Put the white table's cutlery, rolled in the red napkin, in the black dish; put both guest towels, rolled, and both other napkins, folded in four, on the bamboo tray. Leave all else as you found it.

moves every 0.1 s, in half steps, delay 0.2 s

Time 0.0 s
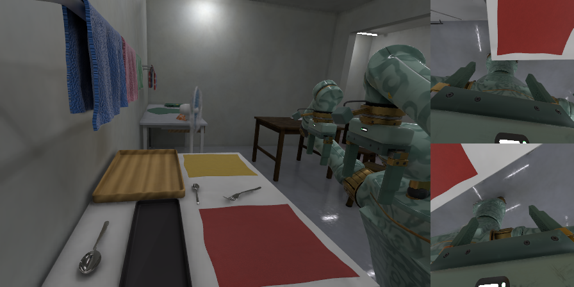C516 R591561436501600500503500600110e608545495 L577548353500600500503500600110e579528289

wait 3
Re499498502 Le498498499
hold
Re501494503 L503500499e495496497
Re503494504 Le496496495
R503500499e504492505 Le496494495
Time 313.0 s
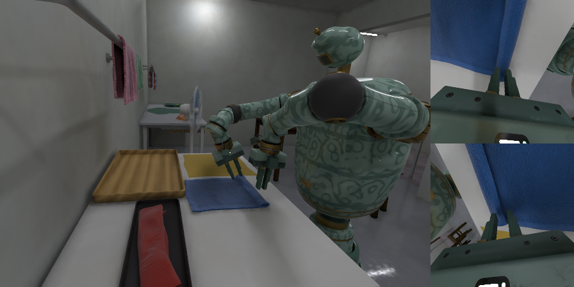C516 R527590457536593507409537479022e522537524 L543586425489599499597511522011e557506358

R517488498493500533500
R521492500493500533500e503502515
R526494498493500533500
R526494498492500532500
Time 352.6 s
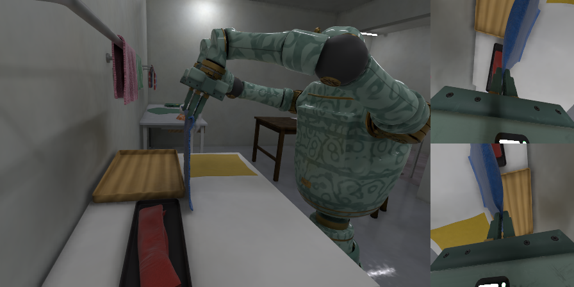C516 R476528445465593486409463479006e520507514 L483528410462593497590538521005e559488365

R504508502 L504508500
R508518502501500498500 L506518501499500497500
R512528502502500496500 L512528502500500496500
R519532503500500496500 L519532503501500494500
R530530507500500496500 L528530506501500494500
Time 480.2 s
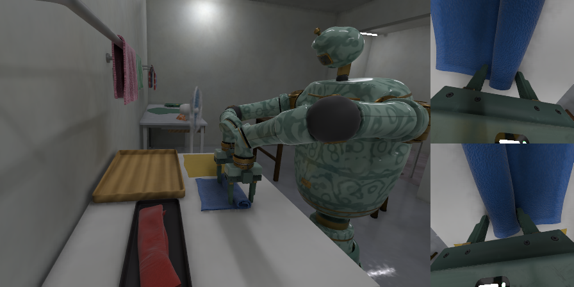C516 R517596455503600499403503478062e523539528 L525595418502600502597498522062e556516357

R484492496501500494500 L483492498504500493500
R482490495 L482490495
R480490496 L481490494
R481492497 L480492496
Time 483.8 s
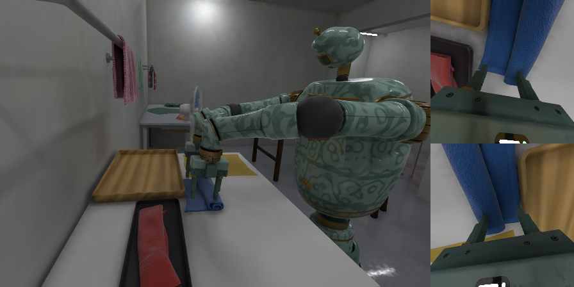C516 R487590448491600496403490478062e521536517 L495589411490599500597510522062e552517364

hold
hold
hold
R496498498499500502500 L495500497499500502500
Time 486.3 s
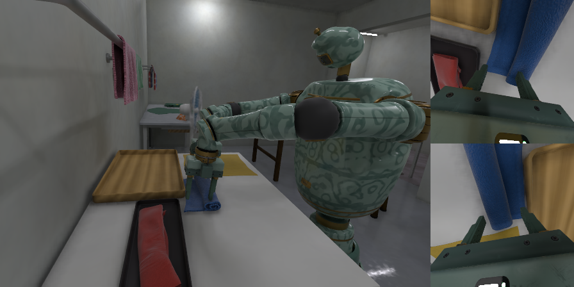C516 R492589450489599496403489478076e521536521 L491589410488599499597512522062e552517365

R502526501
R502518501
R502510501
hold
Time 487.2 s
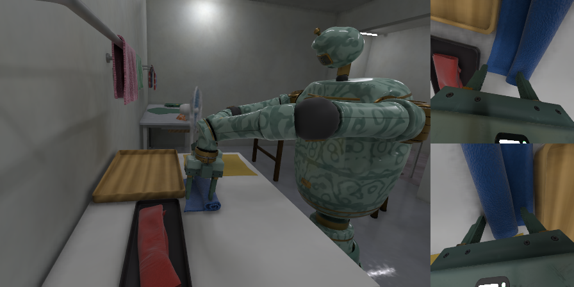C516 R493595450490599496403490478075e522539520 L491589410488599499597512522071e552517365

R502500501500500500497 L506478501
L511476501
R504500502500500500497 L517480502
L520486504
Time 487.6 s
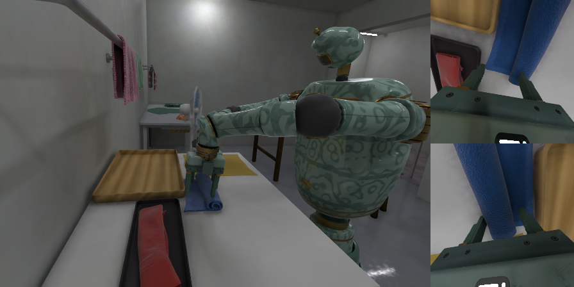C516 R493595450490599496403490478070e522539520 L492585410488599499597512522072e552515364

R503500499500500500497 L526494507
L528502506
R502500501500500500497e504508502 L525510504501500498500
L520518504
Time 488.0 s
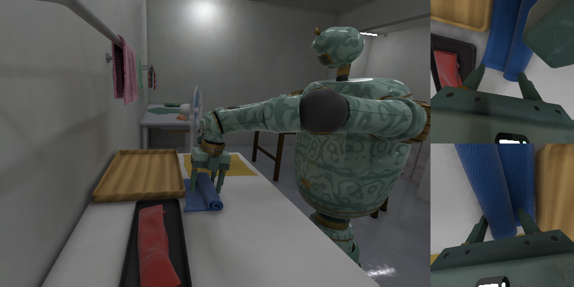C516 R493596450490599496403490478064e522540520 L497584412488599499597512522072e554513362

R504500502500500500497 L516524504501500498500
L512528502
R503500499500500500497 L506528501
L502528501
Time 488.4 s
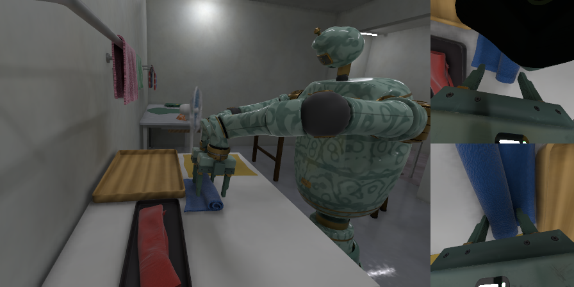C516 R493596450490599496403490478058e523541521 L501589412489599499597511522072e554515361

R502498501500500500497 L502524501
R502498501 L500516500
R502500501500500500497 L500508500
hold
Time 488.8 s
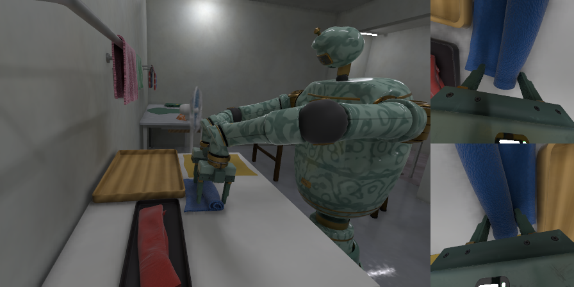C516 R493596450490599496403490478052e523540521 L501594412489599499597511522072e554519361

R500500500500500500497
R500498500
R503498499500500500497
hold
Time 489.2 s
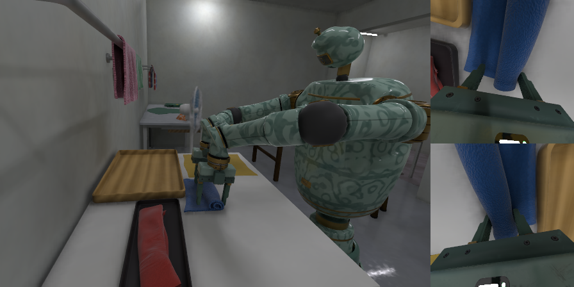C516 R493596450490599496403490478046e523541521 L501595412489599499597511522072e554519361

R500498500500500500497
R500498500
R502500501499500502497
R502500501
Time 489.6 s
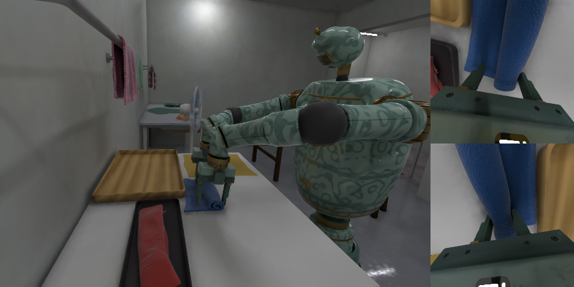C516 R493596450491599496403490478041e523540521 L501595412489599499597511522072e554519361

R500498500500500500497
R500498500
hold
L502500501500500500497
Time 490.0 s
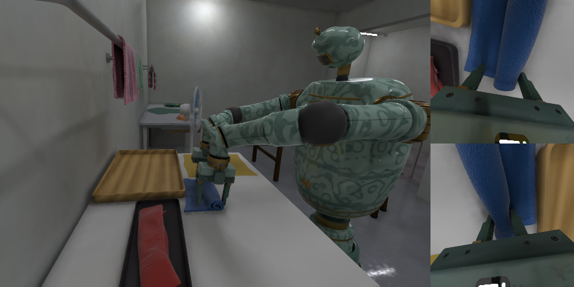C516 R493596450490599496403490478035e523541521 L501595412489599499597511522072e554519361

hold
L503500499500500500497
hold
L500498500500500500497
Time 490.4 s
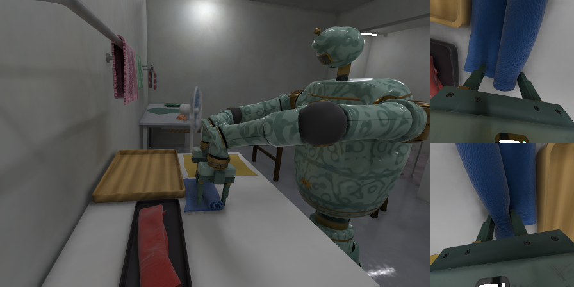C516 R493596450490599496403490478035e523541521 L501595412489599499597511522066e554519361

hold
L502498501500500500497
hold
L500500500500500500497
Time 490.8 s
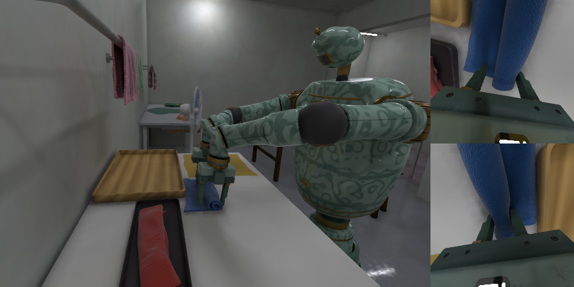C516 R493596450490599496403490478035e523541521 L501595412489599499597511522060e554519361

L500500500
L502498501500500500497
hold
L500498500500500500497
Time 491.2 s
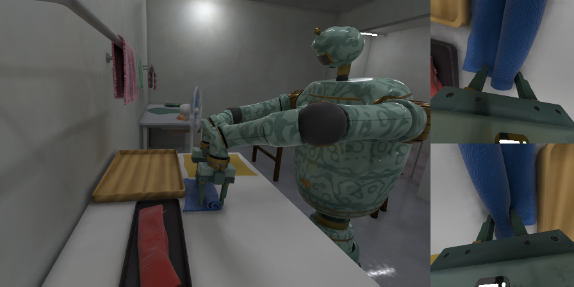C516 R493596450490599496403490478035e523541521 L501595412489599500597511522054e554519361

L500500500
L502500501500500500497
hold
L501498498500500500497
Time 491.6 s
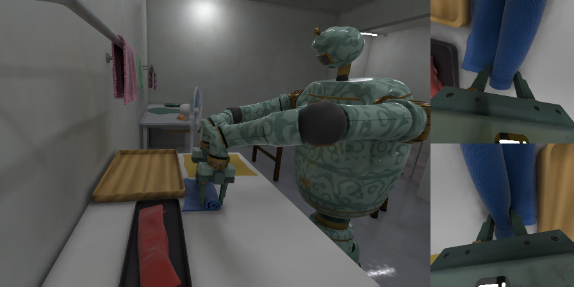C516 R493596450490599496403490478035e523541521 L501595412489599500597511522048e554519361

hold
L500500500500500500497
hold
L502498501500500500497
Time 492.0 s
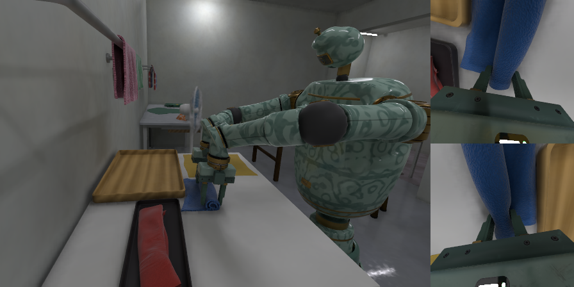C516 R493596450490599496403490478035e523541521 L501595412489599500597510522042e554519361

L502498501
L502498501500500500497
hold
hold
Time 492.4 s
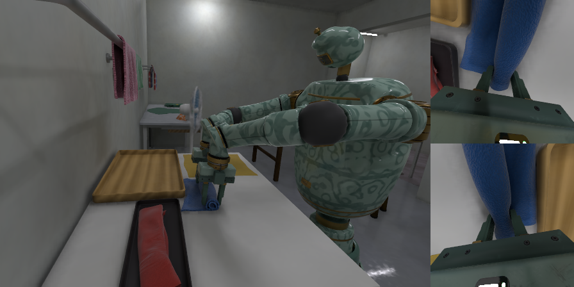C516 R493596450490599496403490478035e523541521 L501595412489599500597510522036e554519361

L500500500
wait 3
L503500499
hold
L502500501
L502500501
hold
L502500501
L502500501
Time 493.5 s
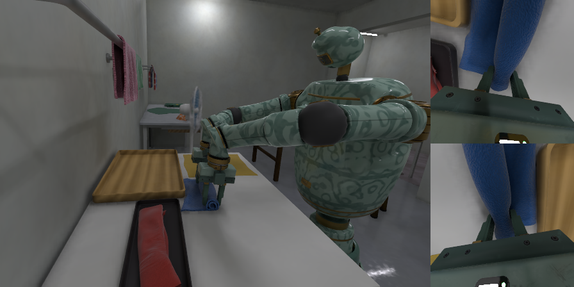C516 R493596450490599496403490478035e523541521 L501595412490599500597510522036e554519361

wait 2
R509498500501500498500 L511498501501500498500
R519496503500500496500 L519496503500500496500
R528494506501500494500 L527494505501500494500
R534494509502500492500 L534494509502500492500
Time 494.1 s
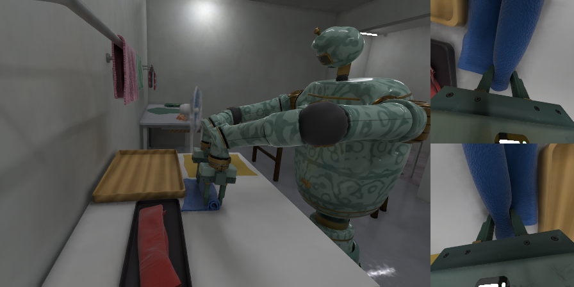C516 R495595450492600496403491478035e523540521 L503595413491600500597509522036e554519361

R538496509501500489500 L538496509503500490500e502486496
R539498508502500488500 L541498509501500489500e502488496
R539498508504500489500 L539498508501500489500
R539498508503500490500 L539498508501500489500
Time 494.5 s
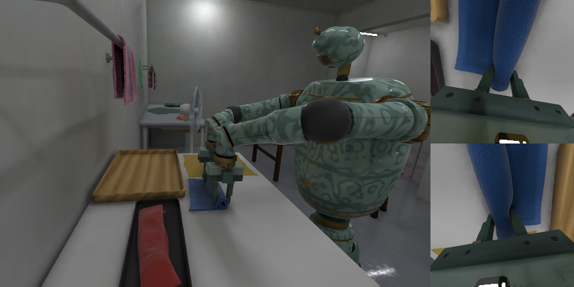C516 R503595452499600498402499478035e523539524 L511594415498600501598502522036e554516360

R539498508501500489500 L539498508504500489500
R538500509501500489500 L538500509504500489500
R538500509502500488500 L538500509502500488500
R539502508503500486500 L538500509502500488500
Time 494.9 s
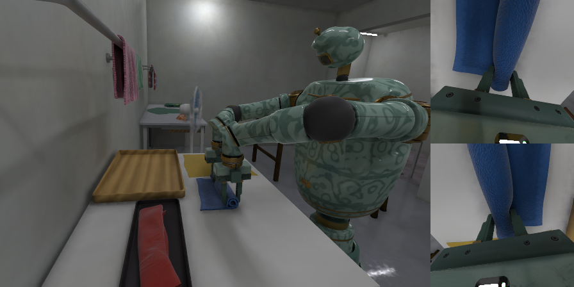C516 R511595454506600500403506478035e523539525 L519594417506600504597494522036e555516358

R531502506504500489500 L532500508502500488500
R523500504502500492500 L523502504501500489500
R512500502501500494500 L512502502
hold
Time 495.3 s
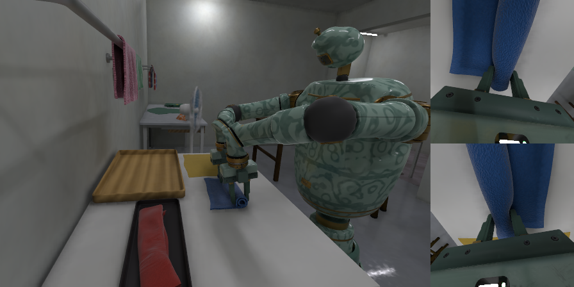C516 R518595455514599502403515478035e523538526 L526594418514599505596485522036e555517358

hold
hold
R498496499499500502521 L498496499500500500520
R494496499 L494494499501500503500
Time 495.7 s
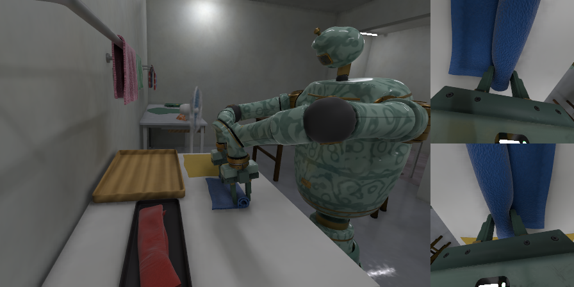C516 R518595456516599502404516478035e523538526 L526595418515599505596485522036e555517358

R489494499498500504500 L489494499500500504500
R488490498500500504500 L488492498
R486488497500500504500 L486490497498500504500
R487490495500500504500 L486490497499500506500
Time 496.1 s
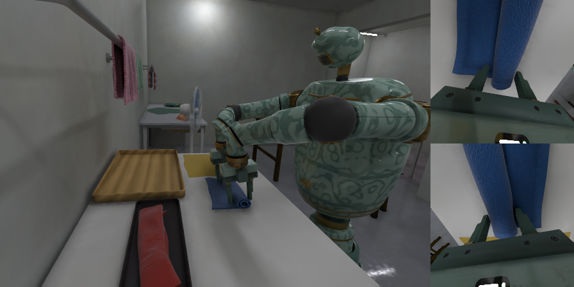C516 R516594455514599501403514478056e522537526 L524593418513599505597486522056e555516358

R489490496499500506500 L488490498499500506500
R488490498 L489488496500500504500
R488490498498500504500 L486490497500500504500
R486492497498500504500 L486492497498498504500
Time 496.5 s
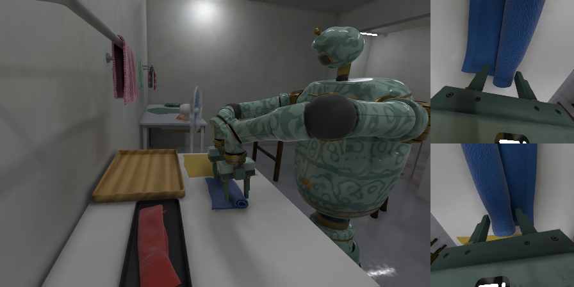C516 R513592454510599501403510478056e522536525 L521591417509599504597490522056e555515358

R486494497500500504500 L486494497498500504500
R486494497500500504500 L486494497500500504500
R486494497500500504500 L486496497500500504500
R483496498498500504500 L484496496
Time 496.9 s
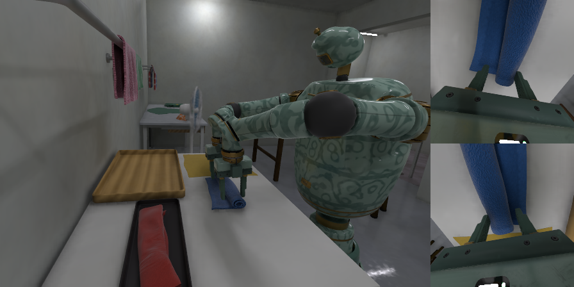C516 R510591454508600500403507478056e522535524 L518590416506600503597493522056e555514358

R483496498498500504500 L484496496499500502500
R485498499 L486498497498500504500
R484498496501500503500 L486498497
R486498497 L486498497
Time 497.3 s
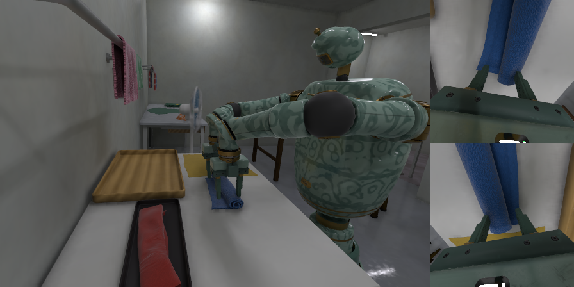C516 R506590453505600499403505478056e522535524 L514589415504600502597495522056e555514359

R489498496499500502500 L488498498501500503500
R492498498 L492498498
L496498498
L498500499
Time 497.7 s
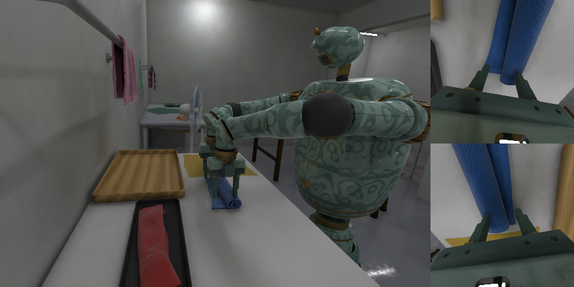C516 R503590452504600499403504478056e521535523 L511589415503600503597497522056e554515360

R500500500
hold
L502498501
hold
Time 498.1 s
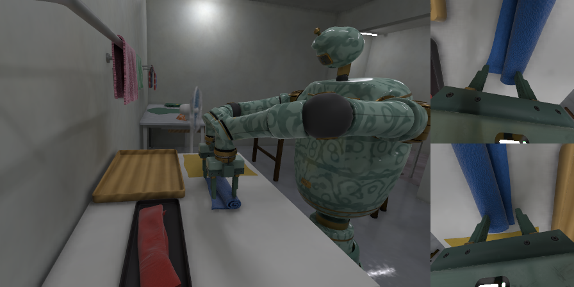C516 R503590452504600499403504478056e521535522 L511589415503600503597497522056e554515360

R498498499 L498498499
R494498499 L494498499
R492498498 L489498499
R489500499 L486500497
R488500498 L486500497
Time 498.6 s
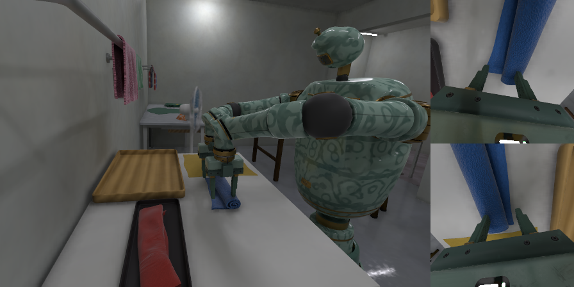C516 R502590452504600499403504478056e521535522 L510589414503600503597497522056e554515360

R486500497 L486498497
R486500497 L486498497
R488498498 L486500497
R488498498 L486500497
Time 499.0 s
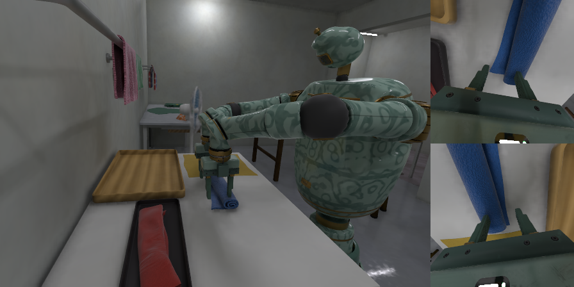C516 R499590451504600499403504478056e521535520 L506589414503600503597497522056e553516362

R488500498 L486500497
R488500498 L484500496
R486500497 L484500496
R487498495 L486500497
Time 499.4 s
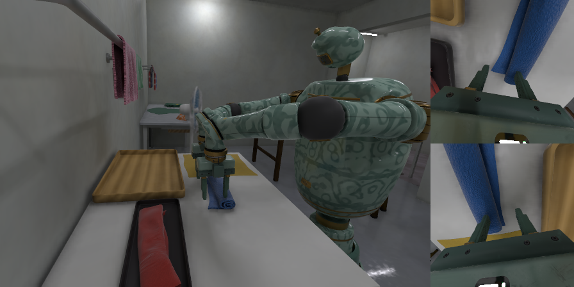C516 R496590451505600499403504478056e521535519 L503589413503600503597496522056e553517363

R489498496 L486500497
R489498499 L488498498
R493500501 L492498498
hold
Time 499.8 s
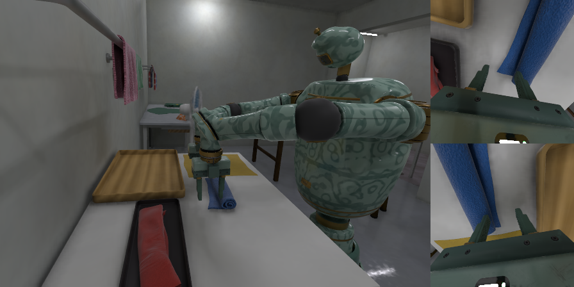C516 R493590450504600499403504478056e521535517 L499589412503600503597496522056e552518365

hold
R500498500 L502500501
hold
hold
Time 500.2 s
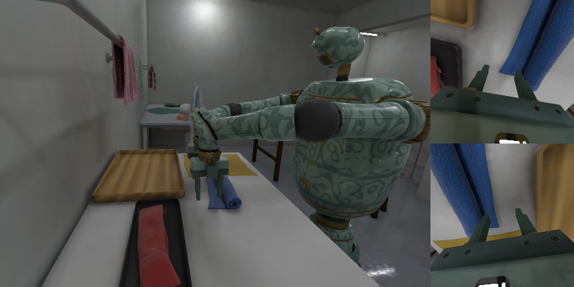C516 R493590450504600499403504478056e521535516 L499589412503600503597497522056e552518365

hold
hold
hold
hold
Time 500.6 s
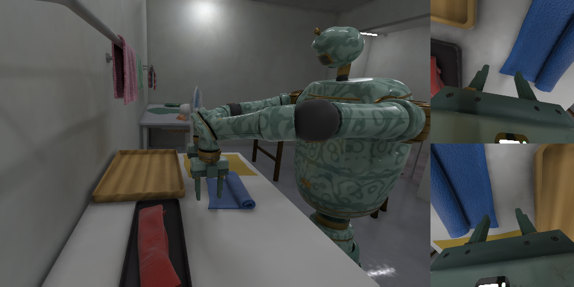C516 R492590450504600499403504478056e521535516 L499589412503600503597497522056e552518365

hold
hold
hold
hold
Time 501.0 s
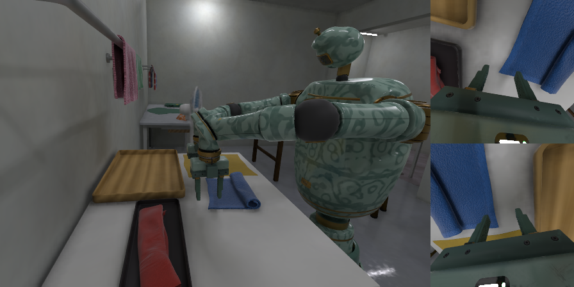C516 R492590450504600499403504478056e521535516 L499589412503600503597497522056e552518365

hold
hold
hold
hold
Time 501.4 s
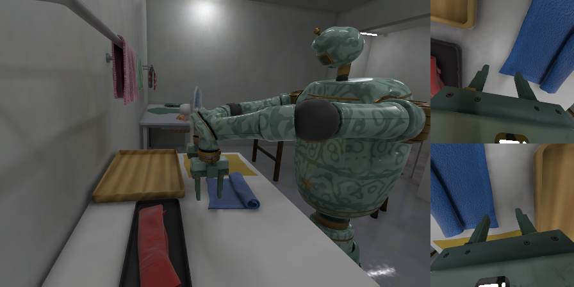C516 R492590450504600499403504478056e521535516 L499589412503600503597497522056e552518365

R512496502499500502493 L510496503500500500493
R527494505 L522492505499500502500
R541490509501500503495 L535488508498500504494e511474481
R550486509500500504500 L543488510
R555486512 L549488511501500503500
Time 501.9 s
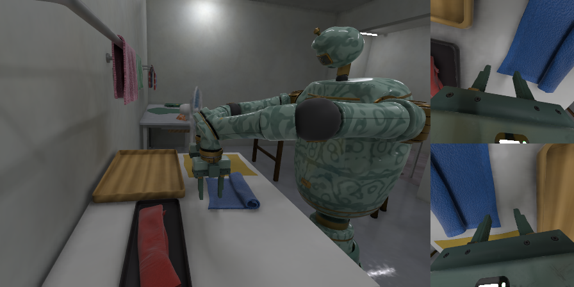C516 R496589451503600499402503478044e521535520 L502589413502600502597498522044e553515363

R557490513499500502500e504500527 L549490511501500503500
R556494510499500502500 L551492512499500502500
R558496511 L555494512499500502500
R559496514500500500500 L557496513499500502500
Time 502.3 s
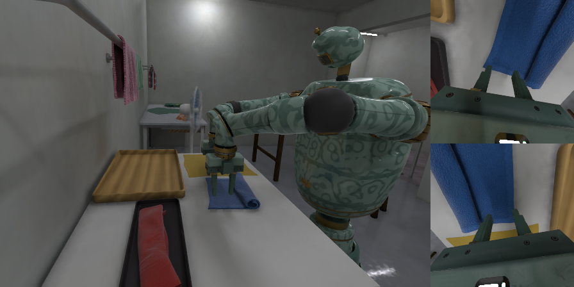C516 R508587453500600498402500478044e522534526 L512586415499600502597500522044e556511358

R557498513499500502500 L557498513
R558500511 L556498515500500500500
R558498511502498501500 L555498512499500502500
R555498512 L557498513
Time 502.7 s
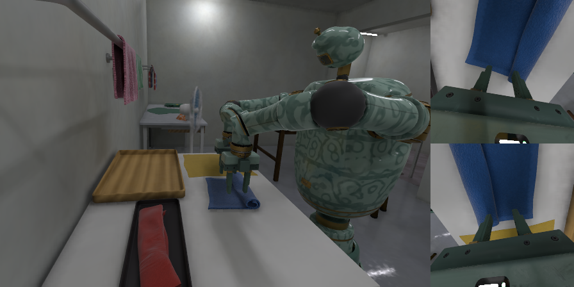C516 R520587456498600497402498478044e523533531 L524586418498600501597502522044e557508356

R555498512499500502500 L557500513
R557502513 L557502513499500502500
R557506513499500502500 L554504514501500503500
R550514509e503514499 L549512511
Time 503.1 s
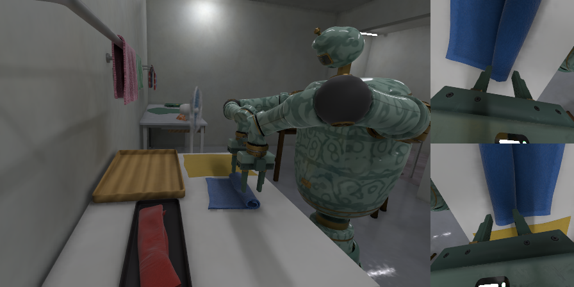C516 R532586459497600497403496478044e523532532 L537586420497600501597503523044e558506355

R542522507e504522497 L543522510499500502500
R529528505499500502500e504524497 L530528507
R516528504e505524498 L516528504
R504522502501500503500 L503524499499500502500
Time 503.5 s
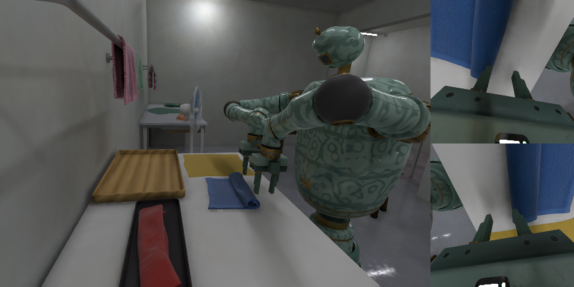C516 R542590461496600497403495478044e523536532 L546590423494600500597505523044e557508356

R492514498 L492514498
R486504497498500504500 L488504498500500504500
R485496499498500504500 L486496497500500504500
R486490497499500506500 L484490496499500506500
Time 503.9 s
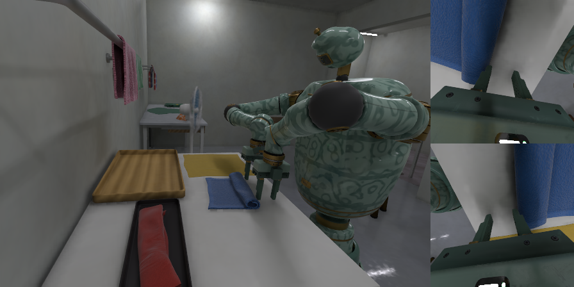C516 R542595461494600497403493478044e524538532 L546594423493600500597507523044e556510357

R484488496498500508500 L483488498498500508500
R482490495498500508500 L483490498498500508500
R483492498499500506500 L484492496498500508500
R483494498499500506500 L482494495498500508500
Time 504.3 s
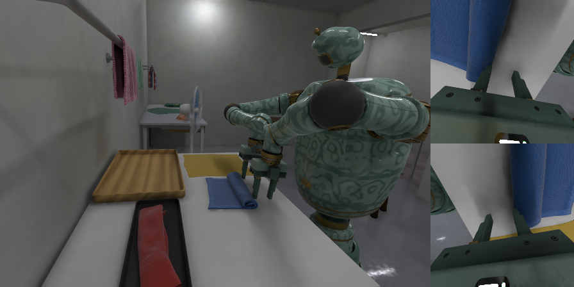C516 R539593460489599495403488478044e524537532 L543592422488599499597512523044e557509357

R482496495500500509500 L482496495499500506500
R482498495500500509500 L481498497499500506500
R481498497499500506500 L481498497499500506500
R481498497497500505500 L482498495499500506500
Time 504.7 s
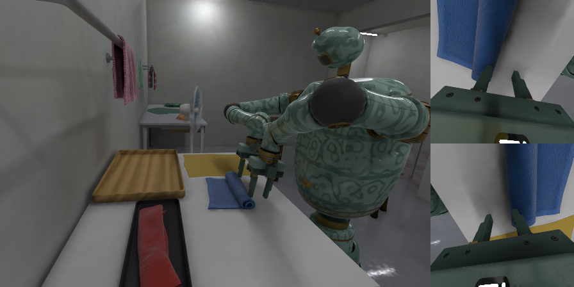C516 R535592459484599495404483478044e523536532 L539591421483599498596517523044e557508357

R481500497499500506500 L482500495499500506500
R483500498499500506500 L482500495499500506500
R484500496499500506500 L484500496499502506500
R486500497 L488500498
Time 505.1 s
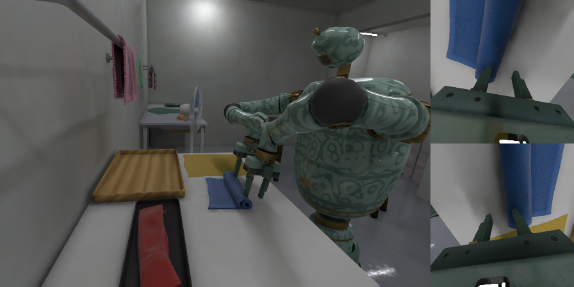C516 R530592458480598494405479478044e524537532 L535591420479598497595521522044e557508356

R492500498499500502500 L491500500499500502500
R496500500 L494500499
hold
hold
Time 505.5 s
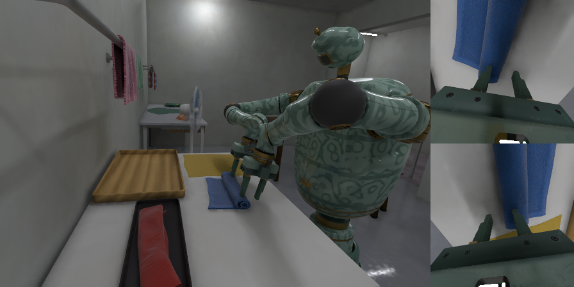C516 R528592458477597493405476479044e524537532 L532591420477597496595524522044e557509356

hold
R498498499 L498498499499500502500
R494500499 L494500499
R489500496501500503500 L489500499
R484500496 L486500497501500503500
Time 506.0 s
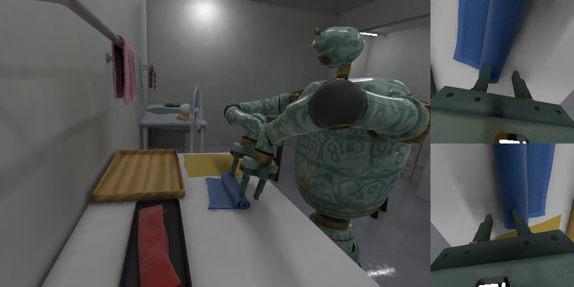C516 R527592458477597493405476479044e524537533 L531591419476597496595525522044e557509357

R484500496499500502500 L486500497
R486502497499500502500 L486502497
R483502498 L486502497499500502500
R483500498499500502500 L486502497
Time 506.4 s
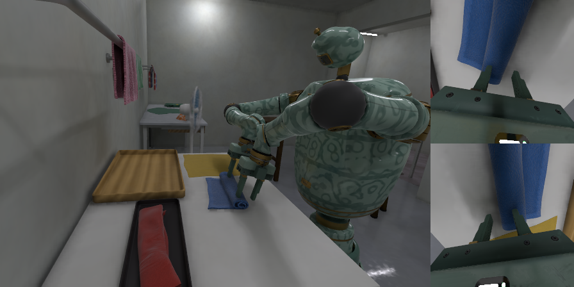C516 R524592457476597493406475479044e524537532 L528592419475597496594526522044e557510356

R484500496498500504500 L484500496499500502500
R486502497 L486500497
R488502498 L489500499499500502500
R492500498 L492500498
